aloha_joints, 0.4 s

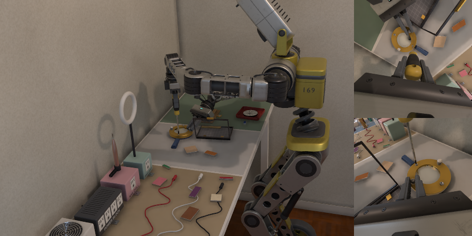R joints 28 37 -50 97 -104 35 -38, 479 -39 39, 39 78 -49, 90 -44 1, 13. L joints 93 8 -89 65 -88 92 -100, 523 17 188, 0 0 -100, -40 92 0, 32. Torso joints 366. Base. Camera -142 1696 949, 33 -84 -42, -94 -33 -8
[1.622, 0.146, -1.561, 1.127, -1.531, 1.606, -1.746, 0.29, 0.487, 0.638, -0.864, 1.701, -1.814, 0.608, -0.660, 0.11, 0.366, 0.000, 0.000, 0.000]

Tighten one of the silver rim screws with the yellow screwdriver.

[1.664, 0.099, -1.549, 1.067, -1.505, 1.641, -1.143, 0.00, 0.488, 0.633, -0.874, 1.684, -1.824, 0.616, -0.659, 0.00, 0.365, 0.000, 0.000, 0.000]
